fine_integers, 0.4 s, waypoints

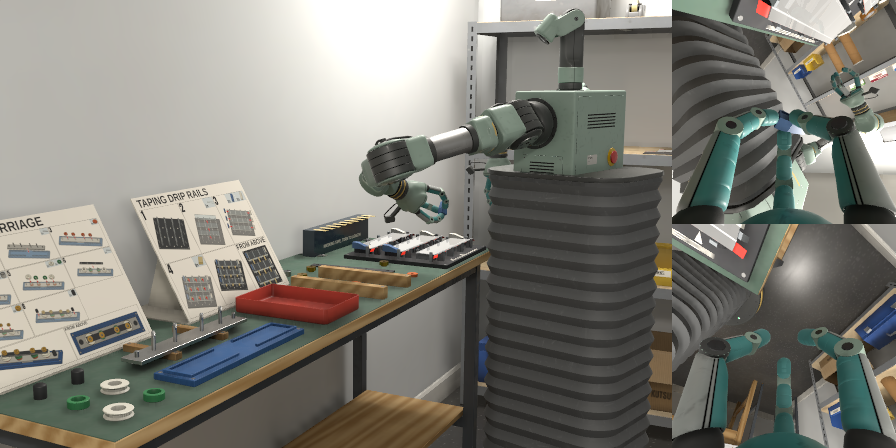R 406 -270 118, -6 0 -100, 27 -96 -2, 37, tips 0 -27 146, 23 14 147, -23 13 146. L 315 164 156, -19 -88 -43, 97 -23 3, 16, tips 0 16 146, 14 -8 146, -15 -8 146. Base. Camera -1134 2097 505, 68 -72 -16, -72 -69 0
40562,-27041,11838,-31031,-4307,997,3705,0,-2666,14624,2289,1351,14668,-2280,1317,14634,31488,16365,15605,17368,13486,-10627,1625,0,1556,14583,1351,-810,14582,-1489,-831,14558,0,0,0

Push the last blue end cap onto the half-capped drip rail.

40558,-27025,11849,-31025,-4307,1001,3733,0,-2614,14629,2299,1357,14663,-2253,1311,14662,33371,16234,14937,21015,11118,-8004,125,0,1119,14424,1241,-755,14546,-1170,-413,14345,-3,3,2
